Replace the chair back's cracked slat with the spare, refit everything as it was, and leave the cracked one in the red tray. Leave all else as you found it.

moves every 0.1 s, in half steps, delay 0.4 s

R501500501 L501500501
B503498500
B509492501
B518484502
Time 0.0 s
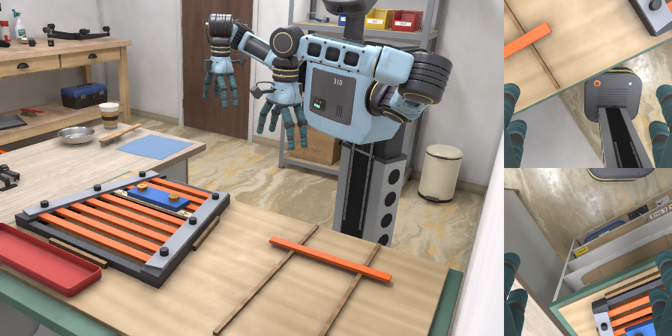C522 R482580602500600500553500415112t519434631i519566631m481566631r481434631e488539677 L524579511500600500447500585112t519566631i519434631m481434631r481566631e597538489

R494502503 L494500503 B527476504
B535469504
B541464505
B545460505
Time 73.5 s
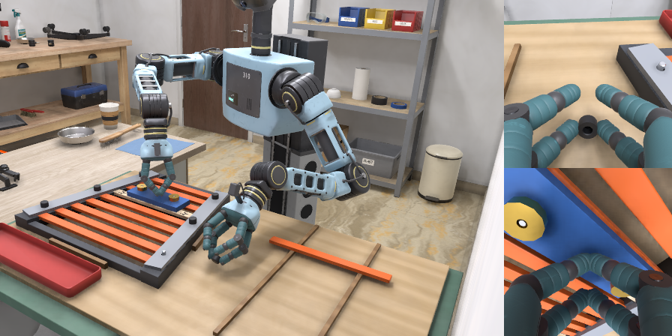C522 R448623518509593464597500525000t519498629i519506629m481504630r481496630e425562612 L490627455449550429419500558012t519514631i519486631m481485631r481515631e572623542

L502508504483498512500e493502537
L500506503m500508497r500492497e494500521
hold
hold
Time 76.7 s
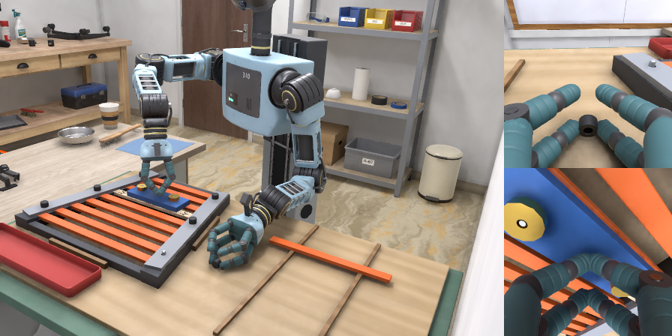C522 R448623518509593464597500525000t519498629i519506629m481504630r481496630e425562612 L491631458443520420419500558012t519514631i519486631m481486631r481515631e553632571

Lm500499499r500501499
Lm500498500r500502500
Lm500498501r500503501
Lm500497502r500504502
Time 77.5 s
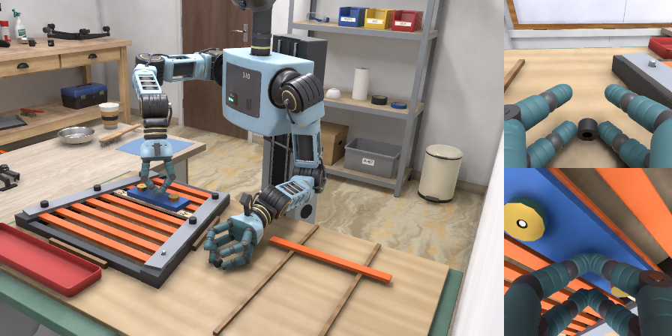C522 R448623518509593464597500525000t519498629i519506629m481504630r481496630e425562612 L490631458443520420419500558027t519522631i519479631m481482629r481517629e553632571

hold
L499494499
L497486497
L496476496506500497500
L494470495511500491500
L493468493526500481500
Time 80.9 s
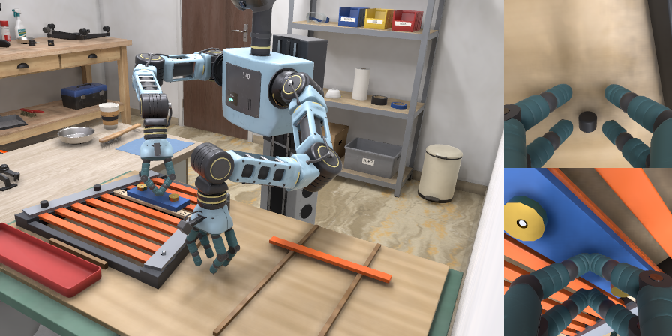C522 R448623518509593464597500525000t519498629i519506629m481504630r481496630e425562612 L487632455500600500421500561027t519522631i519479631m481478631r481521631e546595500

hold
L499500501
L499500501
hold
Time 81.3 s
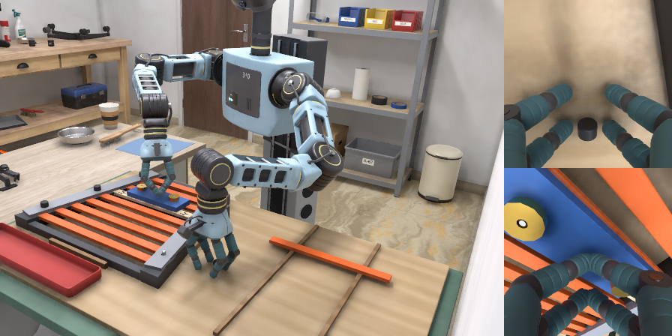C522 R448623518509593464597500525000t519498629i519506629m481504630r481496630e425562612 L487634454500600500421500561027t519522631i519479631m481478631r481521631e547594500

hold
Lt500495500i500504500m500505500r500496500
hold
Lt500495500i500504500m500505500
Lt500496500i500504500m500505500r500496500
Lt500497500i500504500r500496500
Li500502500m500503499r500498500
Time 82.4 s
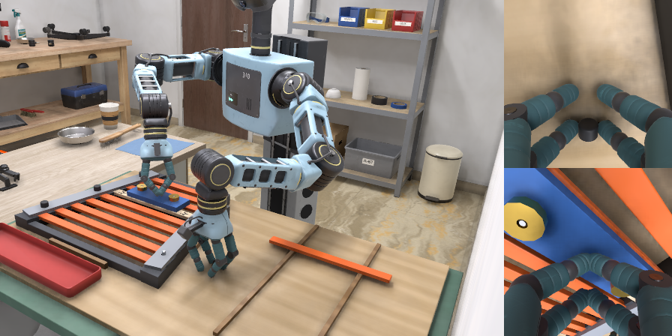C522 R448623518509593464597500525000t519498629i519506629m481504630r481496630e425562612 L487635454500600500421500561014t519515631i519485631m481484631r481516631e547594500

Lt500505503i500493504m500500501r500498501
Lt500506503i500492504m500499501
Lr500497501
hold
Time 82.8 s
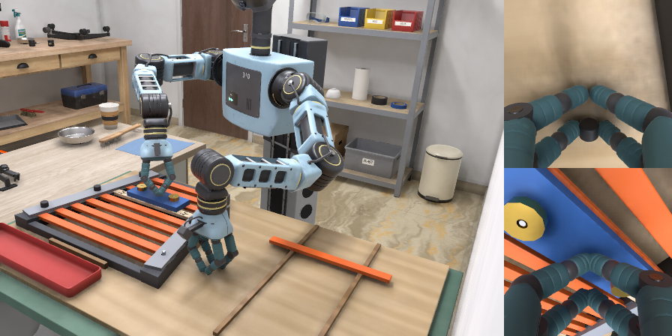C522 R448623518509593464597500525000t519498629i519506629m481504630r481496630e425562612 L487635454500600500421500561000t519508628i519494627m481487630r481516631e547594500

hold
L500496500500502500500m500502500r500496499
L500492500499502501500
L501484501488502510500m500503499
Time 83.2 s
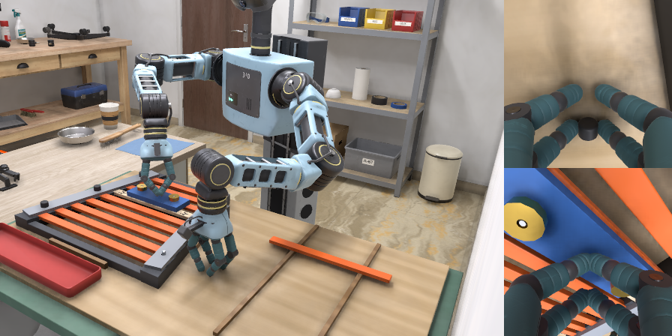C522 R448623518509593464597500525000t519498629i519506629m481504630r481496630e425562612 L487634455500600500421500561010t519514631i519487631m481484632r481516632e547594500

L503480503475500521500m500504499r500496498
L507480507457500534500
L507482510446500543500m500505498r500496498e633482534
L503486517438502549500e631506557
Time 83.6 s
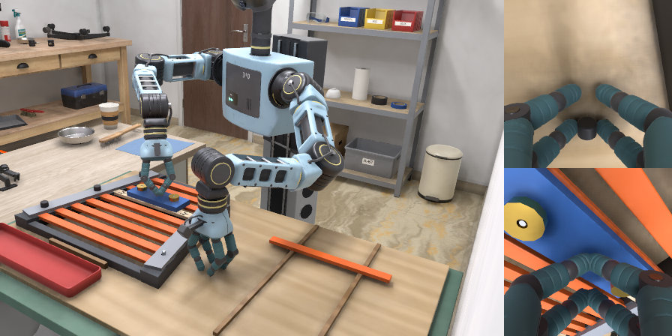C522 R448623518509593464597500525000t519498629i519506629m481504630r481496630e425562612 L487634454499600499421500562011t519514631i519487631m481484632r481515632e547594500

L501488520435502552500m500506498e613542581
L506494517434502553500e595572606
L513498512434500553500r500495498e580586628
L519502509439498547500m500506498
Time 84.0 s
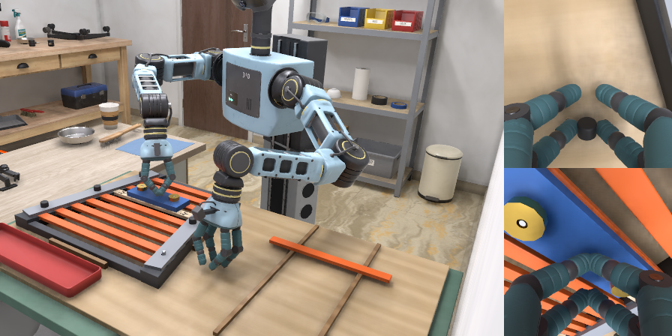C522 R448623518509593464597500525000t519498629i519506629m481504630r481496630e425562612 L488631454481595475421500561011t519514631i519486631m481484632r481515631e562592502

L517508508447496538500
L513510507458498530500e505580620
L509514505471498519500m500507497e466596621
L503514506482498513500e452584603
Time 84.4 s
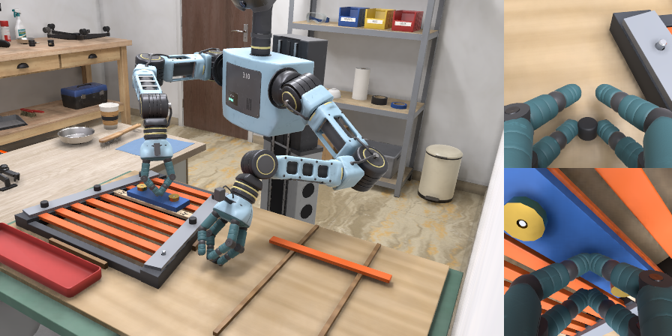C522 R448623518509593464597500525000t519498629i519506629m481504630r481496630e425562612 L488629457455570445422499563011t519514631i519486631m481485632r481515631e579601517

L500512506489498509500r500494498e463554572
L500510506493500504500e483526542
L503510506
L503506506m500507498r500493498
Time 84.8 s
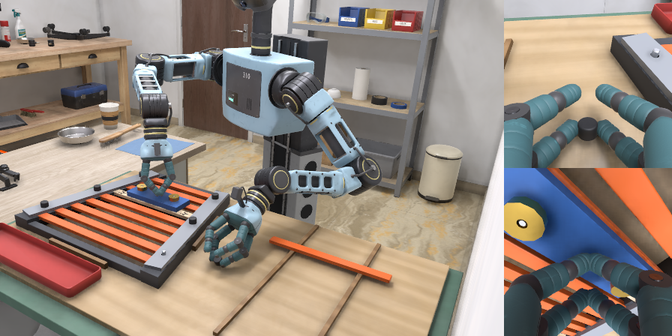C522 R448623518509593464597500525000t519498629i519506629m481504630r481496630e425562612 L490630457446548431422500562011t519514631i519486631m481485631r481515631e582614537

hold
hold
Lr500492498
hold
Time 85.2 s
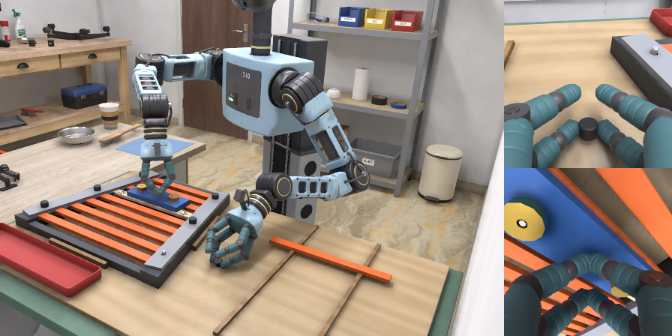C522 R448623518509593464597500525000t519498629i519506629m481504630r481496630e425562612 L490631458444543429421500562011t519514631i519486631m481485631r481515631e578621546

hold
L499502501m500508498
L500504503
Lr500492497
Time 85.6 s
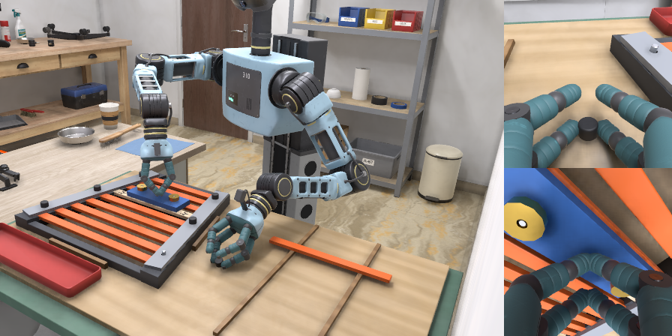C522 R448623518509593464597500525000t519498629i519506629m481504630r481496630e425562612 L491631459444543429421500562011t519514631i519486631m481485631r481515631e578621547

hold
Lm500509497
Lr500492497
hold
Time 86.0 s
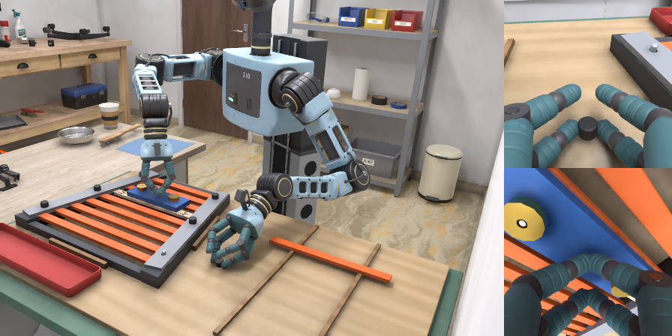C522 R448623518509593464597500525000t519498629i519506629m481504630r481496630e425562612 L491632459444543429421500562011t519514631i519486631m481485632r481515632e578621547

Lm500509496
L500502500t500508500i500492500m500501497r500500497
Lm500500497r500501497
Lm500498497r500502498
L499500501m500498498r500502499
Lm500497500r500503500
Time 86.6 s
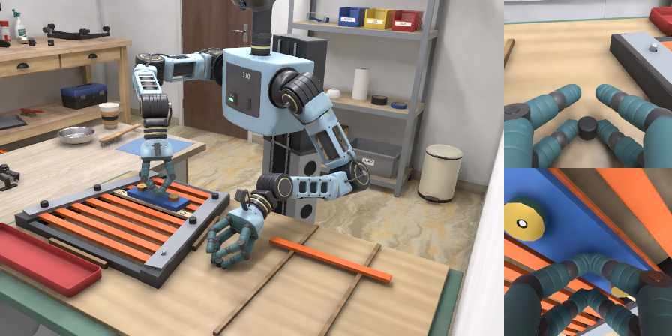C522 R448623518509593464597500525000t519498629i519506629m481504630r481496630e425562612 L491632459444543429421500562014t519515631i519485631m481485631r481515631e578621547

Lm500496502r500504501
Lm500496502r500504502
Lm500497502
hold
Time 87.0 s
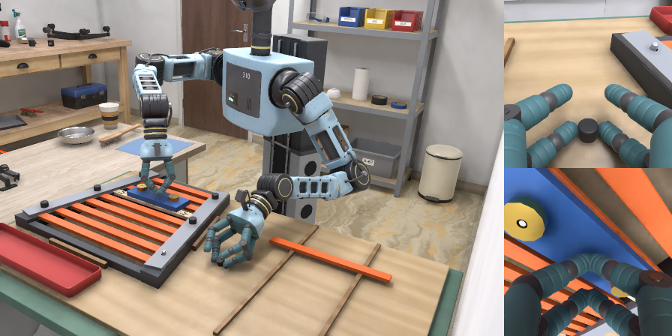C522 R448623518509593464597500525000t519498629i519506629m481504630r481496630e425562612 L491632459444544429421500562027t519522631i519479631m481483629r481517629e578621547

hold
L500492500
L500482500501500499500
L499472499510500493500
L496468496521500484500
L493466496537500472500
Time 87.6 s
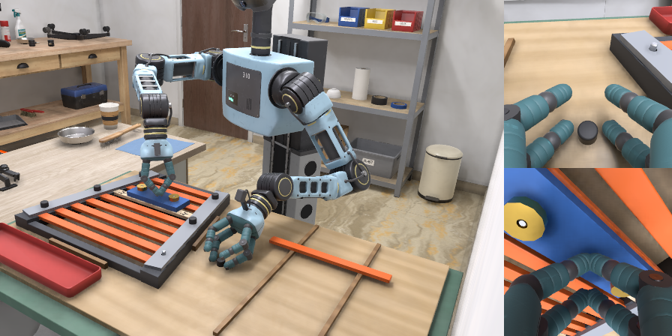C522 R448623518509593464597500525000t519498629i519506629m481504630r481496630e425562612 L491632459444544429421500562027t519522631i519479631m481479631r481521631e578621547

L494470497552500459500e469454369
L496474502565500448500e451436350
L500476506572500444500e436418346
L506480508576500440500
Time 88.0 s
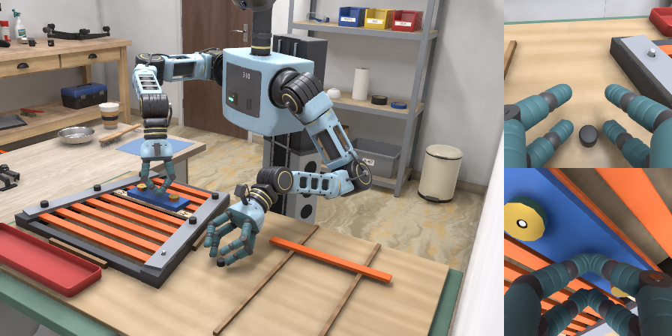C522 R448623518509593464597500525000t519498629i519506629m481504630r481496630e425562612 L491628459446549431421500562027t519522631i519479631m481479631r481522631e578620543

L510482510576502440500e428388372
L513486509568500446500e435392400
L516488507555500456500e445412430
L514492505539498468500e458442457
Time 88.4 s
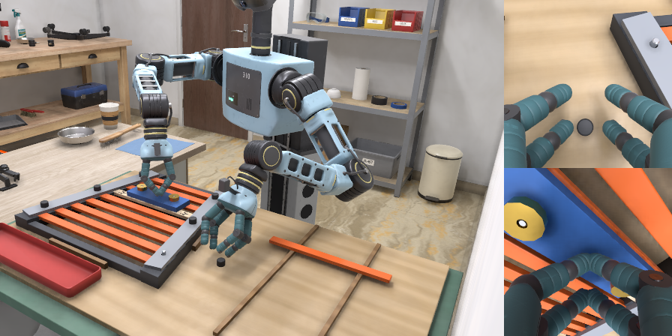C522 R448623518509593464597500525000t519498629i519506629m481504630r481496630e425562612 L490625459462579453421499562027t519522631i519479631m481479631r481522631e572611521

L509496505525498479500e468468476
L504498504514500488500e483484489
L500500503507500496500
hold
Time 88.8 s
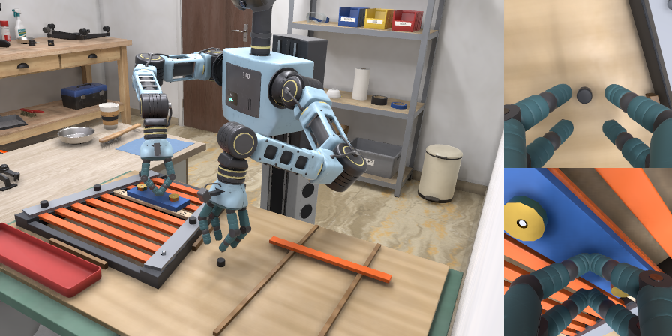C522 R448623518509593464597500525000t519498629i519506629m481504630r481496630e425562612 L492623462490599488422500562027t519522631i519479631m481479631r481522631e561594503

hold
hold
Le507486496
Le518460490
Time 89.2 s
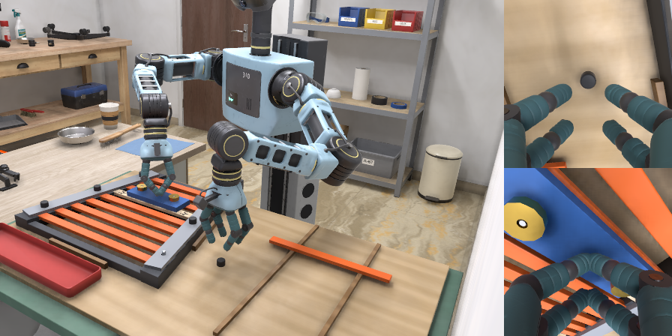C522 R448623518509593464597500525000t519498629i519506629m481504630r481496630e425562612 L494623463500600499421500562027t519522631i519479631m481479631r481522631e557590500

Le525436485
Le524432487
Le521434489
Le514440491
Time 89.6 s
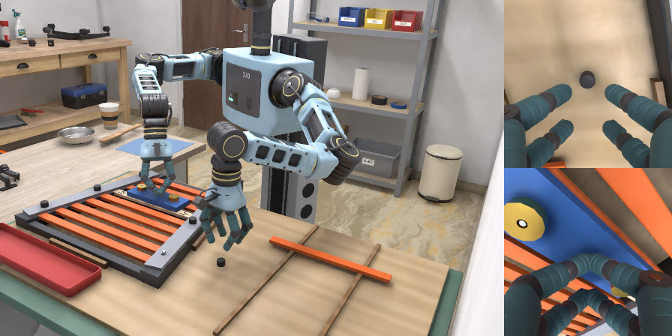C522 R448623518509593464597500525000t519498629i519506629m481504630r481496630e425562612 L494623463500600500421500562027t519522631i519479631m481479631r481522631e557590500

Le511448494
Le510452495
Le504460496
Le506464497
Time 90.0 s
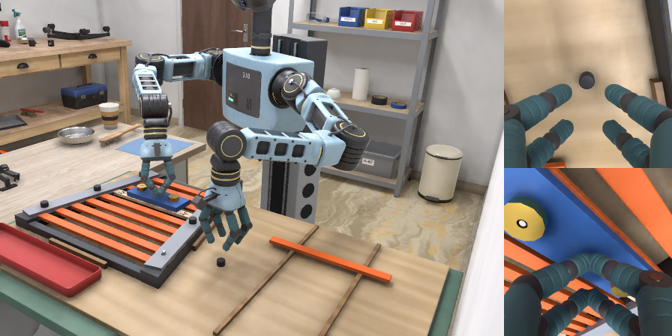C522 R448623518509593464597500525000t519498629i519506629m481504630r481496630e425562612 L494623463500600499422500562027t519522631i519479631m481479631r481522631e560580497

Le503470497
hold
hold
hold
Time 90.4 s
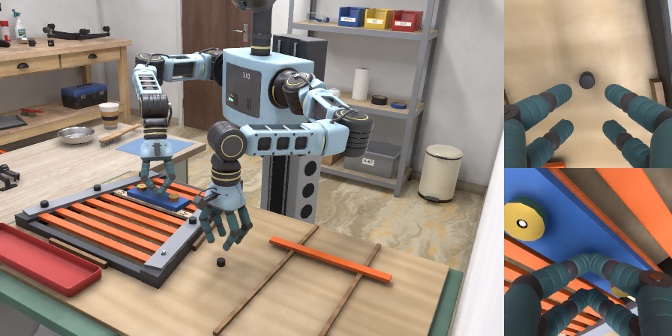C522 R448623518509593464597500525000t519498629i519506629m481504630r481496630e425562612 L494623463500600499421500562027t519522631i519479631m481479631r481522631e562571497

hold
hold
hold
hold
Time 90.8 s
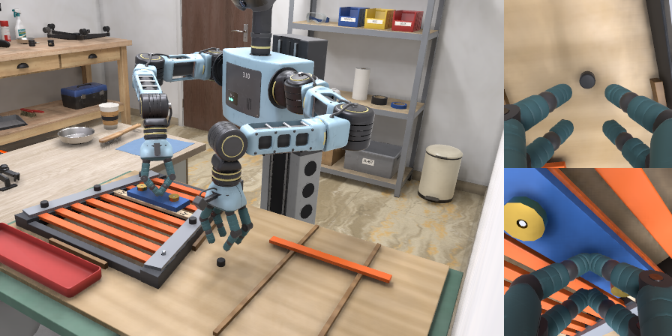C522 R448623518509593464597500525000t519498629i519506629m481504630r481496630e425562612 L494623463499600500421500562027t519522631i519479631m481479631r481522631e562568496

L496488504500482500500
L488478513500458500500
L471472531501424499500
L453476550501394499500
L441484563501374499500
L434492570500364500500
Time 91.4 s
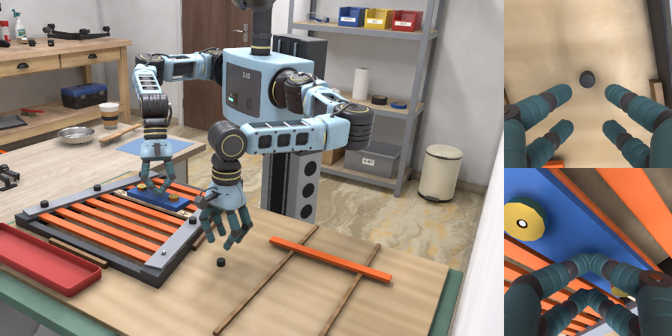C522 R448623518509593464597500525000t519498629i519506629m481504630r481496630e425562612 L494622463499600500418500558027t519522631i519479631m481479631r481522631e562568496

L432498573500362500500
L432500576500360500500
L432502576500360500500e450504492
L436504571500364500500
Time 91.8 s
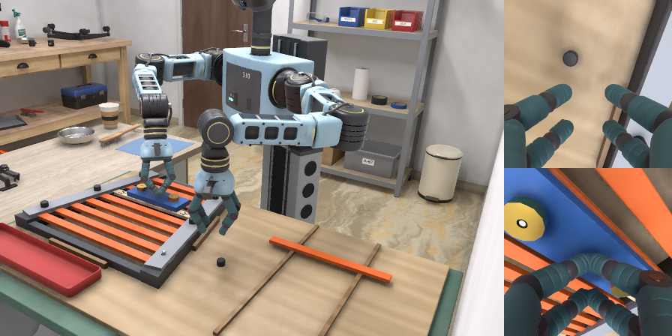C522 R448623518509593464597500525000t519498629i519506629m481504630r481496630e425562612 L485618472500600500400500493027t519522631i519479631m481479631r481522631e557568495

L445508558500386500500
L460510542500412500500
L477508525501446501500
hold
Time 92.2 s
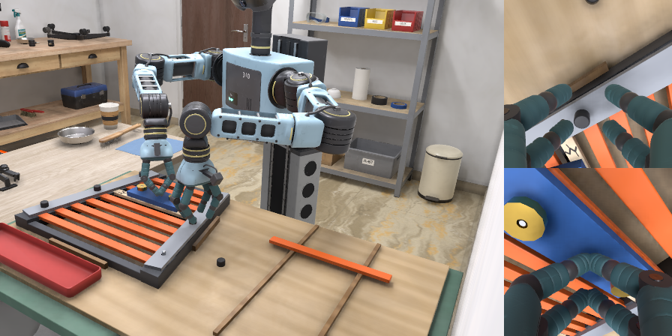C522 R448623518509593464597500525000t519498629i519506629m481504630r481496630e425562612 L475618483500600499428500431027t519522631i519479631m481479631r481522631e551569494

L496502504
hold
hold
hold
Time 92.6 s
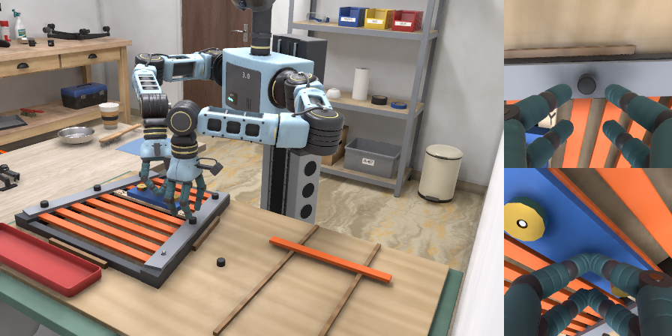C522 R448623518509593464597500525000t519498629i519506629m481504630r481496630e425562612 L469619490500600500467500406027t519522631i519479631m481479631r481522631e545570493

L499508499
L499516499
L499522499
L497524500
L499522501
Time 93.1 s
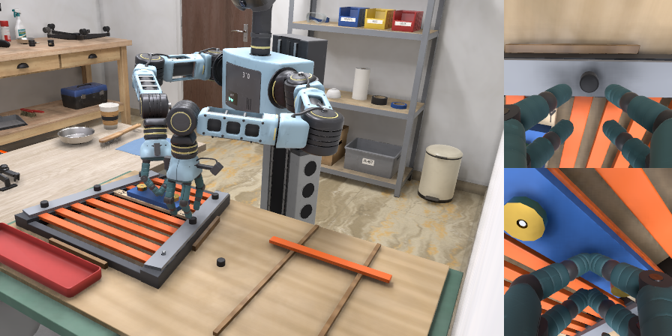C522 R448623518509593464597500525000t519498629i519506629m481504630r481496630e425562612 L469620490500600500469500405027t519522631i519479631m481479631r481522631e545570493

L499518501
hold
L500506500
L500504500
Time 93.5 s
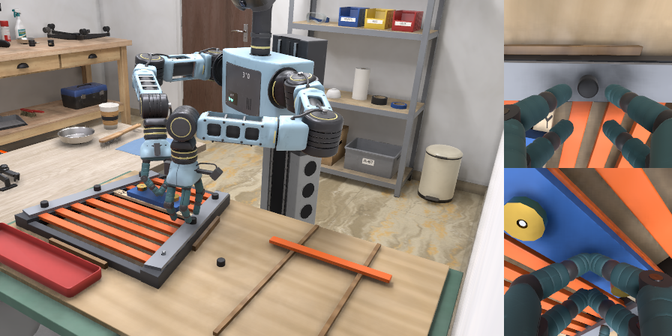C522 R448623518509593464597500525000t519498629i519506629m481504630r481496630e425562612 L469623490500600500469500405027t519522631i519479631m481479631r481522631e545571493

hold
hold
hold
Lt500495500i500504500m500505500r500495500
